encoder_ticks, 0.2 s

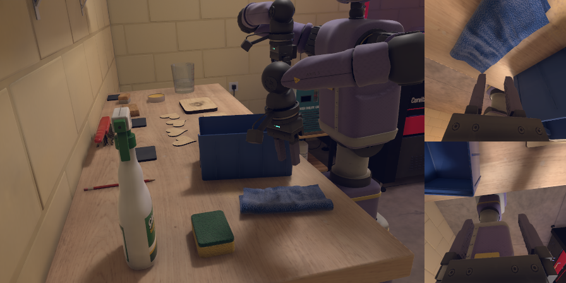R joints 115 36 -80 134 -63 94 -80, 219 -61 212, 0 0 -100, 0 -100 0, 68. L joints 111 61 -115 112 102 -84 73, 309 211 97, -17 -2 -98, 43 -90 -6, 28. Torso joints 387. Camera 598 838 408, -18 -91 -37, -98 21 -5
3355,2459,1136,3575,1335,3113,1143,68,3314,2738,744,3317,3214,1094,2877,28,387

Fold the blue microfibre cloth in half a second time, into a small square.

3355,2459,1136,3575,1336,3114,1143,68,3298,2700,752,3233,3243,1090,2924,28,387
